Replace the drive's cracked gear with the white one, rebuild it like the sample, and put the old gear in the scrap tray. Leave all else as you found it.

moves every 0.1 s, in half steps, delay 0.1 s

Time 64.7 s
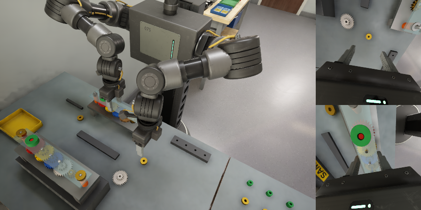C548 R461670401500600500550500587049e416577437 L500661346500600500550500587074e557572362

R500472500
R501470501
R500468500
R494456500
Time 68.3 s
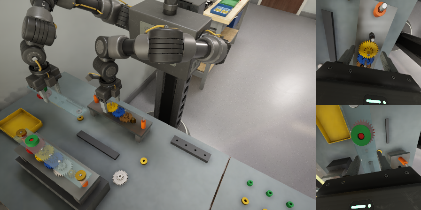C548 R398658397500600500550500587049e394573458 L457674403500600500550500587074e510580381

hold
hold
L500500500500500500460
L500500500500500500460
L500500500500500500460
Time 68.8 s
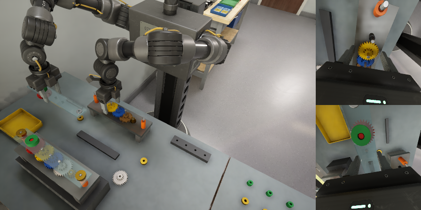C548 R398658397500600500550500587049e394573458 L457675403500600500550500587072e509581381

L501500501500500500460
L501500501500500500490
L501500501500500500490
L500500500500500500490
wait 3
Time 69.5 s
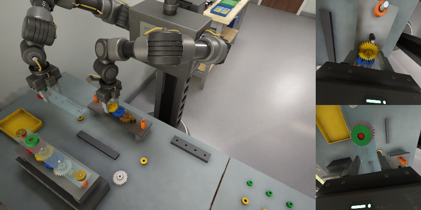C548 R398658397500600500550500587049e394573458 L457675403500600500550500587058e509581381

hold
L501480501
L501458501
L501444501
L503446500
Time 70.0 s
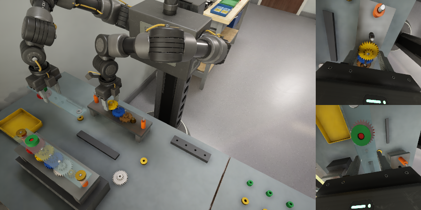C548 R398658397500600500550500587049e394573458 L457669403500600500550500587058e510578382

L514456492e523466503
L530470482e534472489
L560482464e557480467
L586490451e579486452
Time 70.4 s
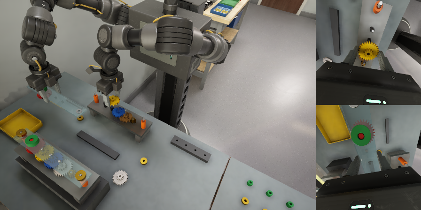C548 R398658397500600500550500587049e394573458 L463661400500600500550500587058e518571380

L602492441
L606492440
L604490441
L603492440e607492464
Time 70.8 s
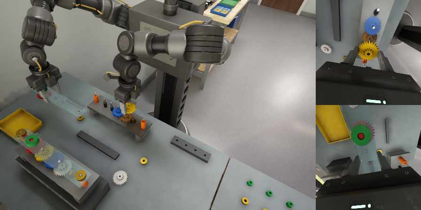C548 R398658397500600500550500587049e394573458 L481660389499600500550500587058e534569371

L604492438e611492471
L604494441e609496478
L597504445
L586520451
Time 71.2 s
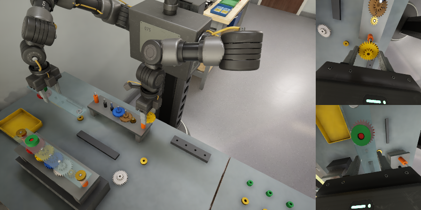C548 R398658397500600500550500587049e394573458 L502659377499600500550500587058e557568364

L557556467
L529588484
L510610493
L501614499e472576471
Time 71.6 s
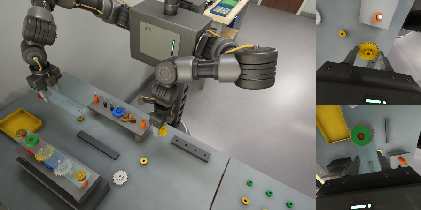C548 R398658397500600500550500587049e394573458 L513675370500600500550499587058e567581357

L500600500e474564478
L501580501
L501554501
L501536501
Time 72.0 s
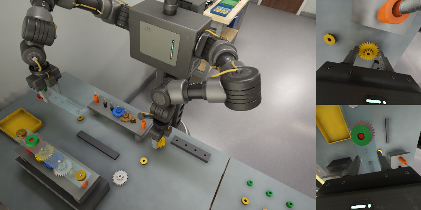C548 R398658397500600500550500587049e394573458 L513693370500600500550500587058e563593353

L499516501
L499506501
hold
L500500500
L500500500500500500516
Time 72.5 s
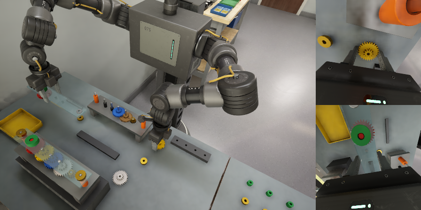C548 R398658397500600500550500587049e394573458 L513695371500600500550500587058e562594353

hold
hold
hold
L500496500
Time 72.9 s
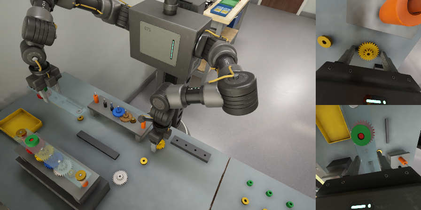C548 R398658397500600500550500587049e394573458 L513695370500600500550500587074e562595353

L500478500
L499456501
L489430508
L471416519e484434524
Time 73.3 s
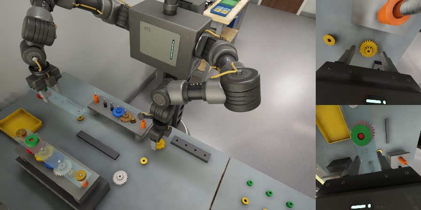C548 R398658397500600500550500587049e394573458 L513689370500600500550500587074e563591354

L440430536
L413454551
L398472559
L396478562e390482536
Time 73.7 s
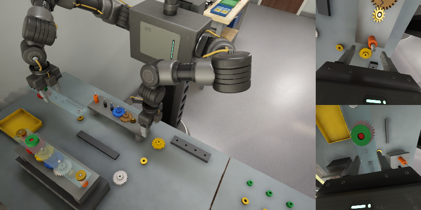C548 R398658397500600500550500587049e394573458 L496675380500600500550500587074e548580360

L396482562e392484543
L396480562
L401482559
L408486555
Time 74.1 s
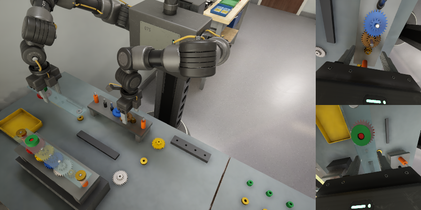C548 R398658397500600500550500587049e394572458 L477672391500600500550500587074e532578367

L437506538
L463524522
L486534508
L497530503
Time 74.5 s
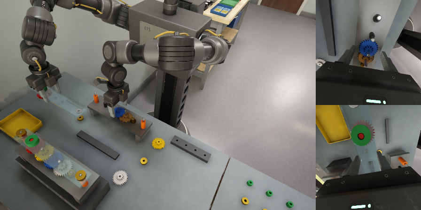C548 R398658397500600500550500587049e394572458 L465675398501600500550500587074e517581375

L500518500
hold
hold
hold
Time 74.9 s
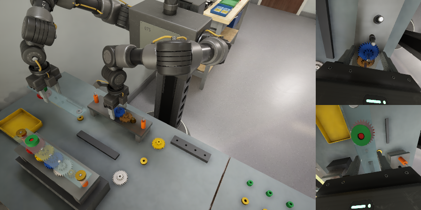C548 R398658397500600500550500587049e394572458 L465677398500600500550500587074e516583374

hold
L501500499500500500460
L503500500500500500460
L501500501500500500460
L501498501500500500460
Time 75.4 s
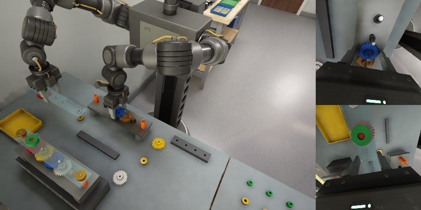C548 R398658397500600500550500587049e394572458 L466677398500600500550500587060e516583374

L500498500500500500490
L500500500500500500490
L500500500500500500490
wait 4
L500486500e504480507
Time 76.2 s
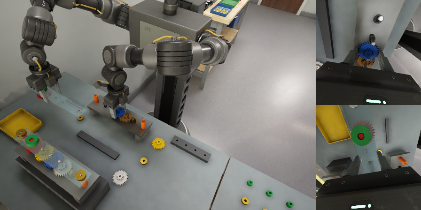C548 R398658397500600500550500587049e394572458 L465677398500600500550500587058e516583374

L500470500e507472510
L500456500
L500450500
L500450500
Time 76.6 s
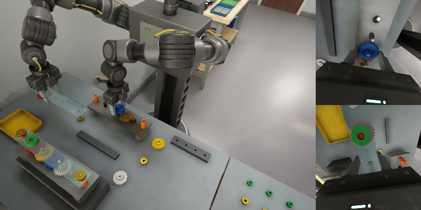C548 R398658397500600500550500587049e394573458 L465670398500600500550500587058e518577376

L501458499
L506468489
L513482473
L525498445
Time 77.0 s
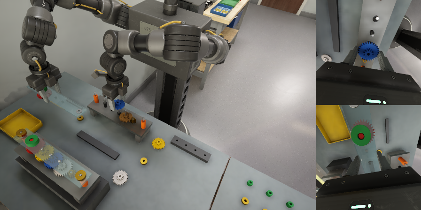C548 R398658397500600500550500587049e394573458 L466663396500600500550500587058e522573376

L535510421
L543518406
L544518399e553510466
L544518399e551508470
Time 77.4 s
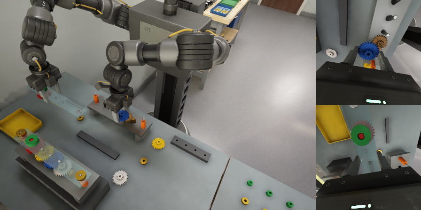C548 R398658397500600500550500587049e394573458 L473665380500600501550499587058e529575370

L544520402
L541532410
L534550420
L522574448
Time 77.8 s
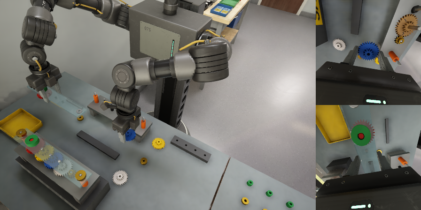C548 R398658397500600500550500587049e394573458 L482673359500600501550499587058e540580363

L512592475
L503588494e489554486
L501574499
L499552501
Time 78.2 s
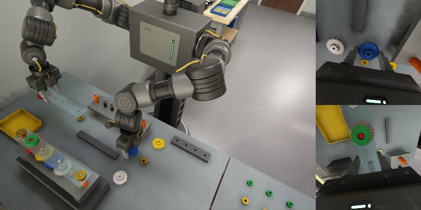C548 R398658397500600500550500587049e394573458 L484689355501600500550499587058e539589359

L500534503
L501516501
hold
hold
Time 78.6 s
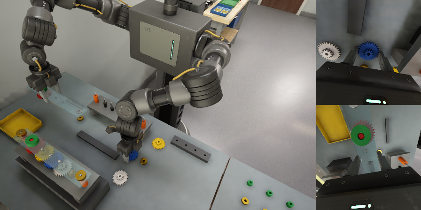C548 R398658397500600500550500587049e394573458 L484695355500600500550500587058e538595358

hold
hold
L500500500500500500516
hold
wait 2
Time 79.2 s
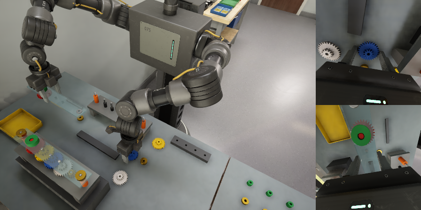C548 R398658397500600500550500587049e394573458 L484695355500600500550500587072e538595358

L501496501
L501478501
L500454503
L496424513
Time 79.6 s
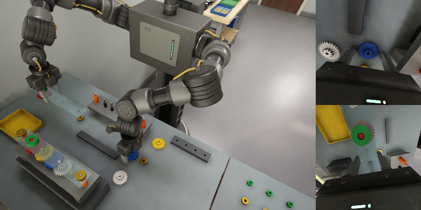C548 R398658397500600500550500587049e394573458 L484692355500600500550500587074e539592359

L491406531e505432520
L485410559
L479428584
L474440600
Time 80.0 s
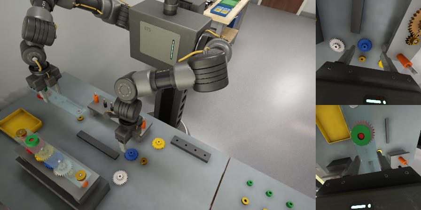C548 R398658397500600500550500587049e394572458 L482675364500600500550500587074e538580363

L473446601
L474454603
L476466596e463470536
L482502573
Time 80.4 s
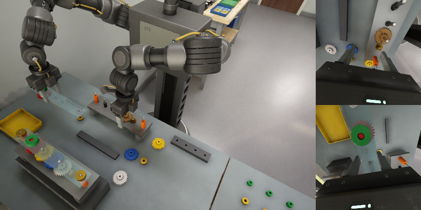C548 R398658397500600500550500587049e394573458 L476665385500600500550500587074e531573370

L488538548
L494566523
L498570507
L501556501
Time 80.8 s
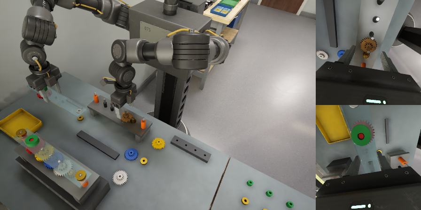C548 R398658397500600500550500587049e394573458 L474673393500600500550500587074e525580370

L501536501
L501518501
hold
hold
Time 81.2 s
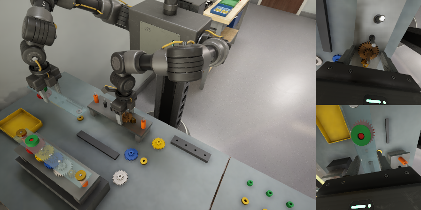C548 R398658397500600500550500587049e394573458 L474680393500600500550500587074e524584369

hold
L500498500500500500460
L500498500500500500460
L500498500500500500460
L500500500500500500460
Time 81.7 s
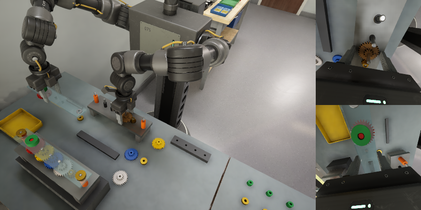C548 R398658397500600500550500587049e394573458 L474679393500600500550500587062e524584369

L500500500499500501460
L500500500499500501490
L500500500500500500490
L500500500500500500490
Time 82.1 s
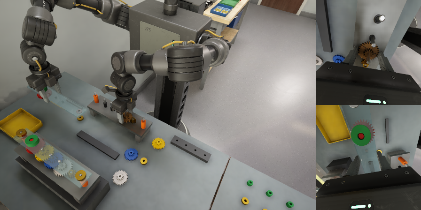C548 R398658397500600500550500587049e394573458 L474679393500600500550500587058e524583369

hold
hold
L500500500500500500500
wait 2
L500484500
L500466500
L500448500e514458512
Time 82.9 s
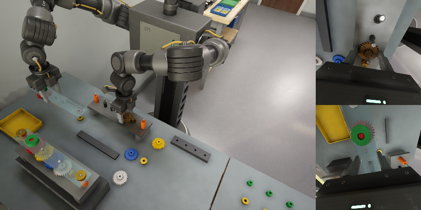C548 R398658397500600500550500587049e394573458 L474679393500600500550500587058e524583369

L500442500
L500444500
L500450500500504500500
L496466493500518500500
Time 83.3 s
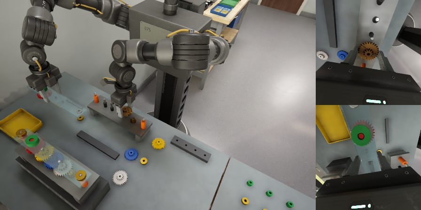C548 R398658397500600500550500587049e394573458 L474668393500600500550500587058e527575371

L490482481500540500500
L482500467500572500500
L475514457500600500500e486496511
L471520450500614500500e480496514
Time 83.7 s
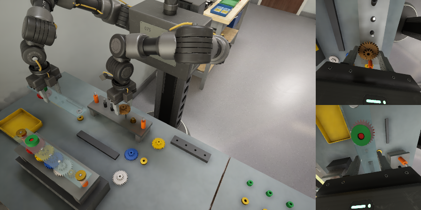C548 R398658397500600500550500587049e394573458 L472663390500600500573500569058e528572373

L470522446500622500500e477500514
L470532446499622501500e473508512
L471546450500612503500e470518509
L480574461500586503500
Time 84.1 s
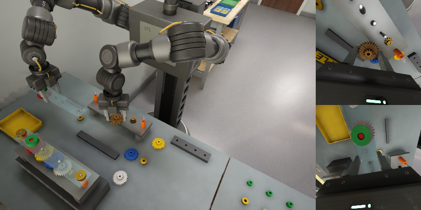C548 R398658397500600500550500587049e394573458 L466669379501600500600499493058e523572376

L488596476499556501500
L496598490499526501500e476576478
L499584499500510500500e485572478
L501560501
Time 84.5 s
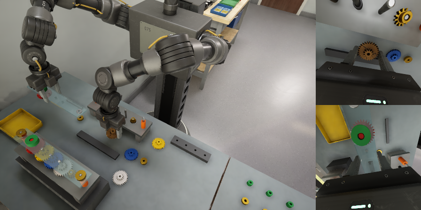C548 R398658397500600500550500587049e394573458 L463688373500600500587500450058e516587373

L501538501
L500518503
hold
hold
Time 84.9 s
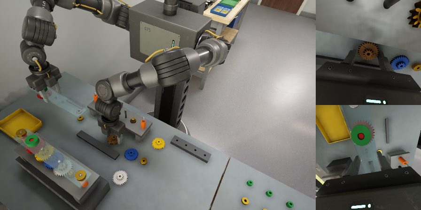C548 R398658397500600500550500587049e394573458 L463695373500600500586500450058e515591372

hold
L503500500500500500516
hold
hold
hold
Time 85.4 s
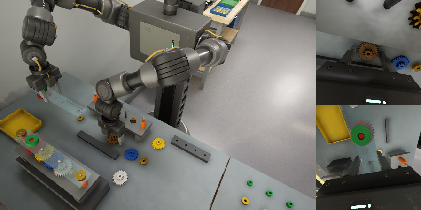C548 R398658397500600500550500587049e394573458 L463695373500600500586500450074e515591372

L500488500
L500468500
L501450499
L506446494500498500500
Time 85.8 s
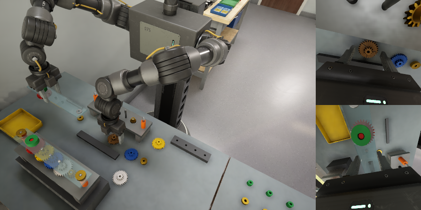C548 R398658397500600500550500587049e394573458 L463691373500600500586500450074e516589372

L519454476500494500500
L539468451500490500500
L555482428500488500500
L565496415500486500500e562508460
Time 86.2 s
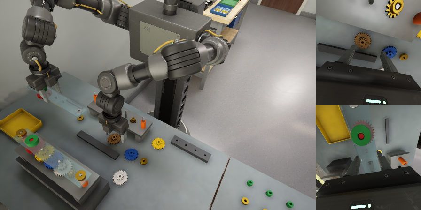C548 R398658397500600500550500587049e394573458 L469682364500600500589500455074e525582369

L561502408500484500500e560522459
L553504402500484500500e552534461
L530506399500488500500
L505510398500492500500e489542491
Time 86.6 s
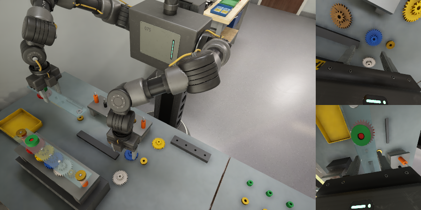C548 R398658397500600500550500587049e394572458 L480683344500600500594500465074e535588362

L485510409e462546504
L476508434499498499500e450544512
L478504460
L489502486
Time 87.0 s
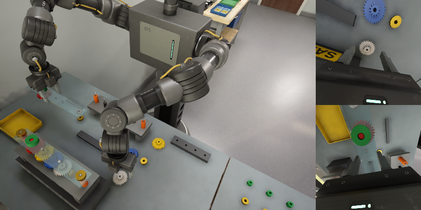C548 R398658397500600500550500587049e394573458 L476685330500600501594500467074e526596363

hold
hold
hold
hold
